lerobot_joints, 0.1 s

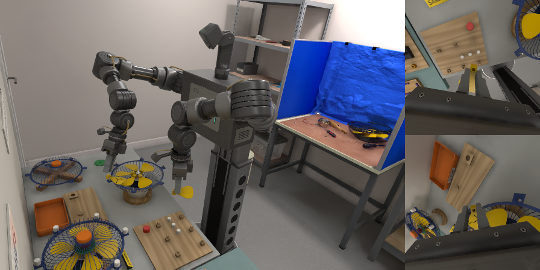R joints 105 15 -113 110 -60 -16 56, 554 -75 147, 39 15 -91, -73 -56 -40, 18. L joints 119 29 -121 129 -62 10 -32, 422 213 182, 0 0 -100, -60 -80 0, 13. Torso joints 778. Base. Camera 927 823 768, -63 -65 -42, -75 66 11
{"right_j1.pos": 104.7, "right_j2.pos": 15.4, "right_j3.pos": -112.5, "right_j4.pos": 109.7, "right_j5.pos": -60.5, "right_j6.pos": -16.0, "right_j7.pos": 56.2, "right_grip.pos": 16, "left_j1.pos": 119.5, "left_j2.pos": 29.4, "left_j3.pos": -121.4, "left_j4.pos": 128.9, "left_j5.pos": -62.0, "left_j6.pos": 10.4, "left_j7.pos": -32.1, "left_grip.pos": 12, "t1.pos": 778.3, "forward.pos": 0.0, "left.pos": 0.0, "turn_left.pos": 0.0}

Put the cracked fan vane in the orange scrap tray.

{"right_j1.pos": 104.0, "right_j2.pos": 15.3, "right_j3.pos": -112.8, "right_j4.pos": 109.2, "right_j5.pos": -60.1, "right_j6.pos": -16.6, "right_j7.pos": 55.6, "right_grip.pos": 16, "left_j1.pos": 119.5, "left_j2.pos": 29.4, "left_j3.pos": -121.4, "left_j4.pos": 128.9, "left_j5.pos": -62.0, "left_j6.pos": 10.4, "left_j7.pos": -32.1, "left_grip.pos": 0, "t1.pos": 778.3, "forward.pos": 0.0, "left.pos": 0.0, "turn_left.pos": 0.0}
